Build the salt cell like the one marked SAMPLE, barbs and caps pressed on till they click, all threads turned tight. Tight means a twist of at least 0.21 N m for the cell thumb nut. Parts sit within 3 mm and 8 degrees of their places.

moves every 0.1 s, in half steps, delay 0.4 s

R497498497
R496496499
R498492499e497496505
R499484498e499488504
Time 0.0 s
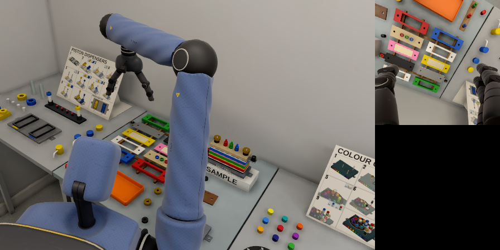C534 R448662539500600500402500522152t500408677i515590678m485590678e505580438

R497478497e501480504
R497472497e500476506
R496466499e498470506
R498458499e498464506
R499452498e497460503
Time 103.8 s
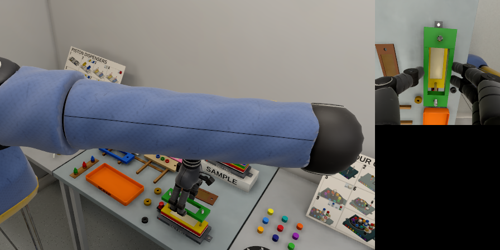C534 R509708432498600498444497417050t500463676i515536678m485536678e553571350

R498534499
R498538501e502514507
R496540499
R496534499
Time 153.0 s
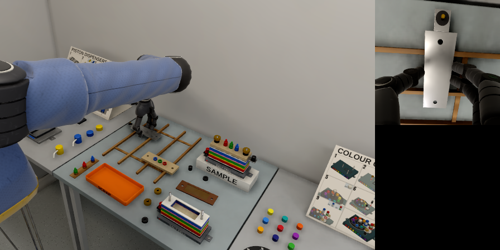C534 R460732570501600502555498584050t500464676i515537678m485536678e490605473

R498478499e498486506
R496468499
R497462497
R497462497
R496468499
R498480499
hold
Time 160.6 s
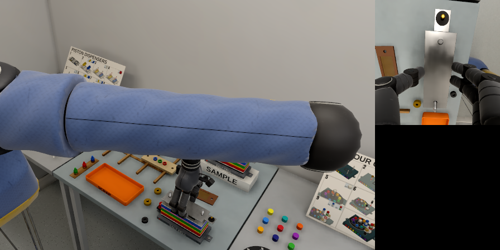C534 R510710431501600497445498416050t500464676i515537678m485536678e553571352

R496518499e500522494
R496520499e501528490
R496514499e499526489
R498506499
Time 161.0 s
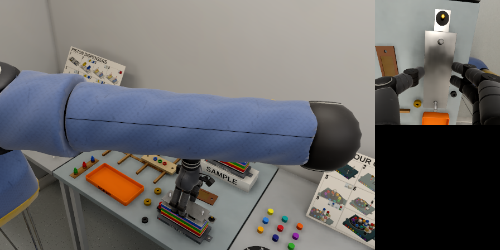C534 R511710431501600497445498416050t500464676i515537678m485536678e553571352

R498500499t500513497i500490498m500490498
Rt500504499i500496499m500497499
Rt500499500i500501500m500501500
Rt500498500i500502500m500502500
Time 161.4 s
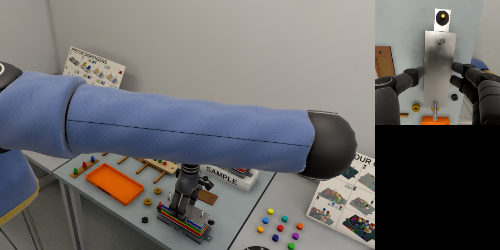C534 R510714431501600496445498416050t500464676i515537678m485536678e553576352

R496498499t500497500i500503500m500503500
hold
Rm500501500
Rt500499500
Rt500499500
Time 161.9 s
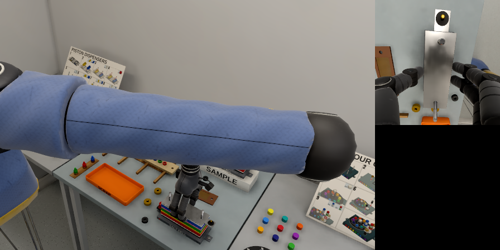C534 R511714431501600497445498416054t500461676i515539678m485538678e553576351

Rt500498500m500501500
hold
R498494499
R498478499
R495456503500504500500t500500501
R491434516500520500500
R485422531500542500500
R478430550500564500500
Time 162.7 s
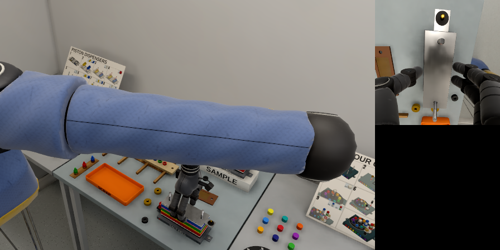C534 R510714431501600497445498416060t500458676i515540678m485540678e553576351

R475448564500578500500
R473468571500584500500
R472478573500586500500
R471488569500586500500
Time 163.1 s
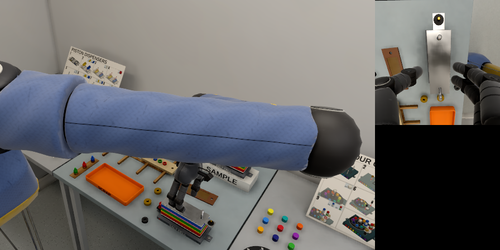C534 R509702435501600497433499426060t500458677i515540678m485540678e553572351

R472494567500584500500
R472500567500586500500
R472502567502586499500
R473506563501586498500
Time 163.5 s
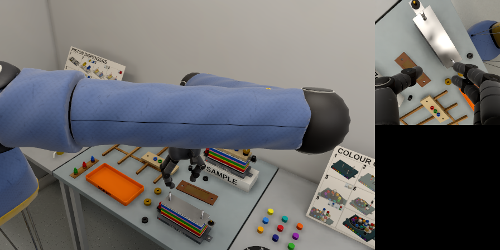C534 R504694449499600498403499477060t500458677i515540678m485540678e553571364

R475508564501586498500e490486570
R475512562501584498500
R475512564502584499500
R473518563502584501500e485528556
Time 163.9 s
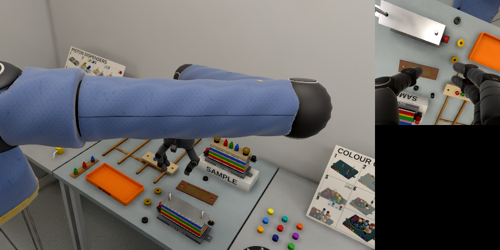C534 R499695464498600499408499538060t500458677i515540678m485540678e552574379

R474520566501586498500e484526560
R472522565501584498500e479532565
R472526567501584498500e478536560
R472530573501586498500e472540565
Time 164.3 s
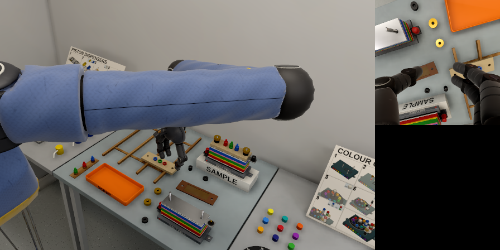C534 R494698478499600499448500586060t500458677i515540678m485540678e549575394

R469544570500580500500e471550563
R471550569502562501500e470548558
R475554562502540499500
R483550541502520499500
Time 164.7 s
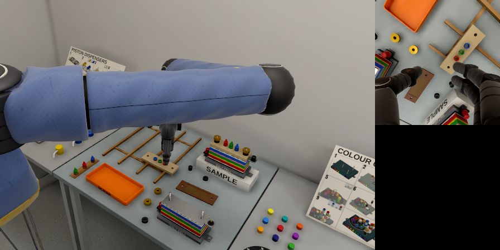C534 R490703492500600500509500600060t500458677i515540678m485540678e545580409

R488540522
R495520505
hold
R498498499
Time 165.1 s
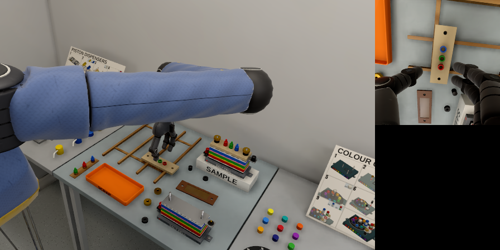C534 R484714507499600499553501585060t500458677i515540678m485540678e538590423

hold
R498500499
R496510499501500498500
R494524498
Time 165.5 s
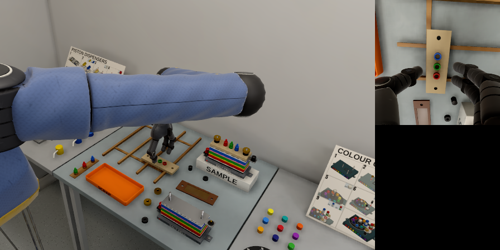C534 R483719510500600500555500583060t500458677i515540678m485541678e536594425

R494536500502498499500
R496538501e496522499
R496532499502500499500e495516503
R496522499
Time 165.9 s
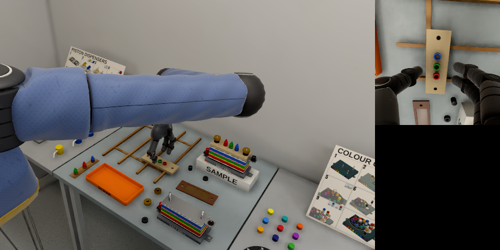C534 R483720510500600500555500583060t500458677i515540678m485541678e536594425

hold
R498500499
Rt500505500i500496501m500497501
Rm500496501
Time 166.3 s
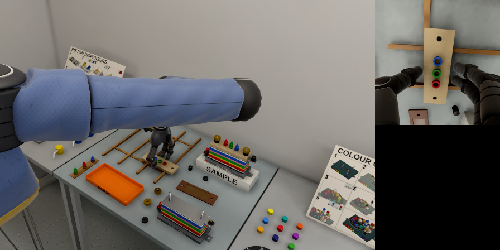C534 R483728510501600501555498584060t500458677i515540678m485541678e534599426

Rt500506499i500495500m500495500
Rt500500499i500494500m500495500
Rt500504499i500497499m500497499
Rt500512497i500492498m500492498
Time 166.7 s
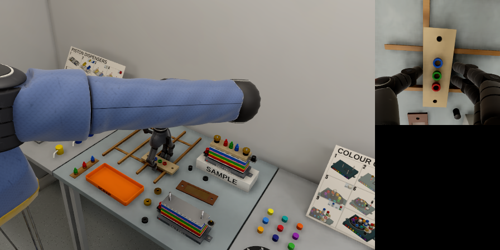C534 R483730510501600502555498584058t500459677i515540678m485540678e534599426

Rt500521495i500488497m500488497
Rt500522494i500485496m500486497
R496494499i500484496m500485496
R496488499
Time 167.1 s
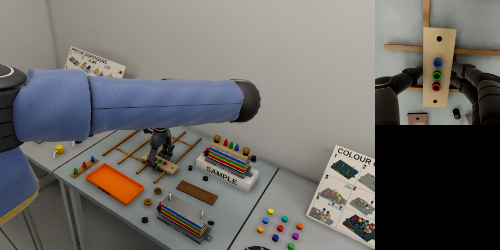C534 R483730510501600502555498584053t500460677i515536679m485536678e534600426

R498478499
R498468499
R496462499
R496464499
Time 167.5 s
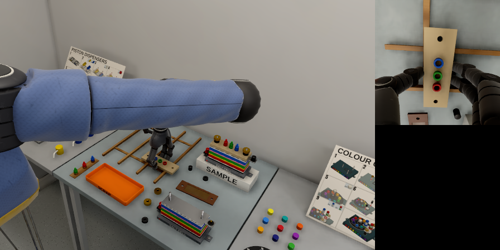C534 R483730510501600502555498584050t500463676i515536678m485536678e534600426

R498472499
R498482499
hold
hold
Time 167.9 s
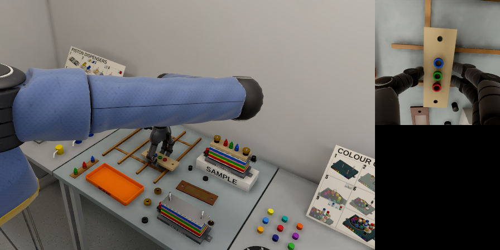C534 R482724510501600502555498584050t500463676i515536678m485536678e535597425

hold
R500478494
R502460484500496500500
R510444463500476500500e524458465
R517442444500454500500
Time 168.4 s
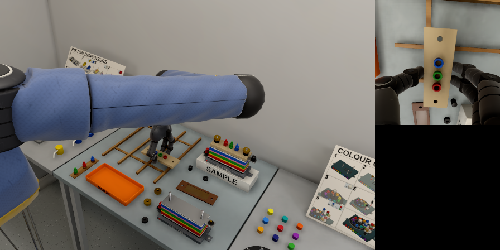C534 R483721510501600502555498584050t500463676i515536678m485536678e536595425

R521446437500436500500
R522456433498422499500
R519462435498416499500e526462441
R518464439500416500500e525460438
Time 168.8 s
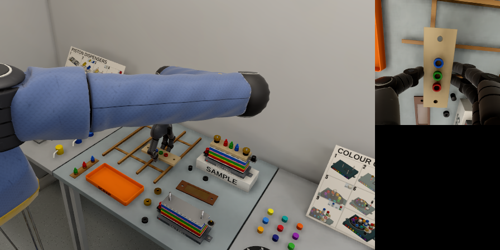C534 R484715506501600502548498587050t500463676i515536678m485536678e538590421

R518468439498416499500e523466438
R518472441498416499500e520472441
R520474441498416499500e517472444
R518478441498416499500e518476441
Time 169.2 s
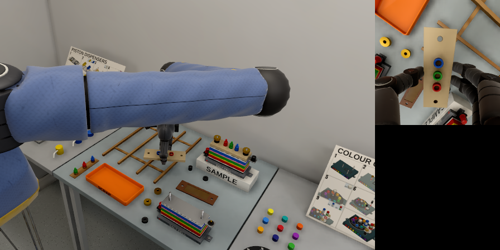C534 R489705493500600503497497600050t500463676i515536678m485536678e545581408

R517474443500416500500e514472440
R516482440498416499500
R520480441498416499500
R520480441498418499500
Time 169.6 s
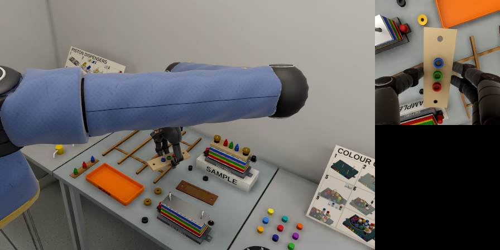C534 R493700480499600502439498579050t500463676i515536678m485536678e549575396

R520482441500416500500e509482436
R518484439500416500500e507482436
R519486435498416499500e505490435
R519490430498416499500e505494427
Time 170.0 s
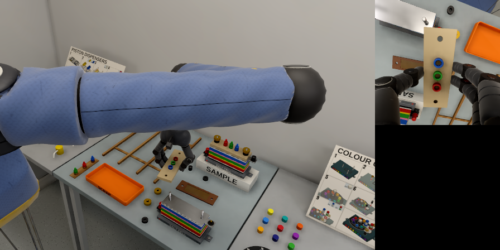C534 R497696467498600500404498528050t500463676i515536678m485536678e552569383

R524490426498416499500
R525498422498420499500
R522514425500440500500
R520526433500462500500
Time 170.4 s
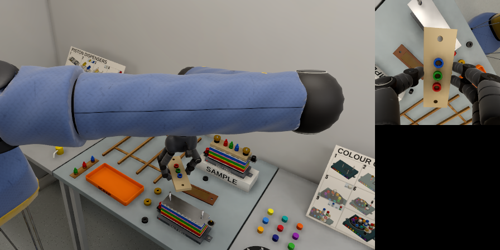C534 R502693454498600499406498467050t500463676i515536678m485536678e553566369

R514534456499482498500
R502532484
R498520499500500500500e500504500
R498510501e499502496
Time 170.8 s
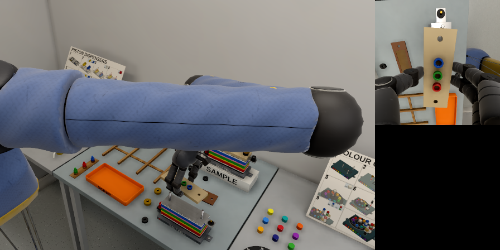C534 R507694438499600498437497422050t500463676i515536678m485536678e553567352

R496504499
R495504497
R498500499
R498502501
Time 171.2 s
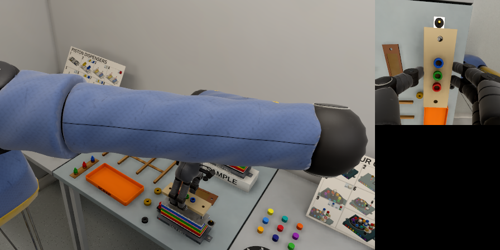C534 R510701432499600497444497417050t500463676i515536678m485536678e553570348

R496504501
R496504501
hold
hold
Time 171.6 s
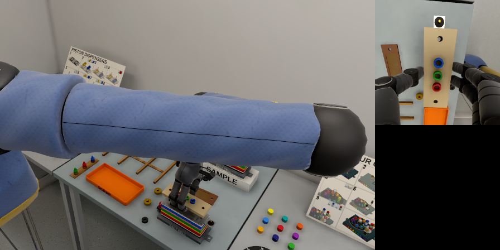C534 R510702432499600497444497417050t500463676i515536678m485536678e553570348

hold
R498502499
R498506499
R498510499
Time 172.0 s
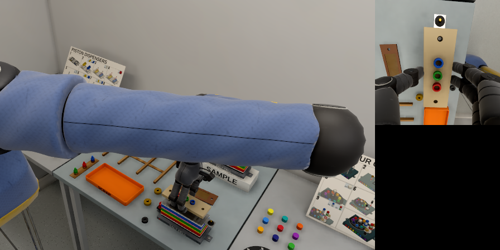C534 R509704432499600497444497417050t500463676i515536678m485536678e553571348

R498510499
R496508499
R496506499
R496506501
R498504501
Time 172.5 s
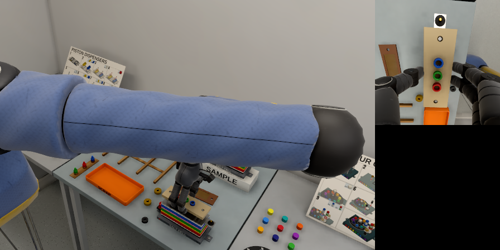C534 R510705432499600497444497417050t500463676i515536678m485536678e553572349

R498500499
hold
hold
hold
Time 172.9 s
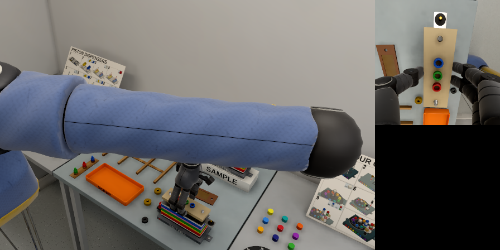C534 R510708432499600497444497417050t500463676i515536678m485536678e553573350

R496506501
R496514501
R496516499
R498512499
hold
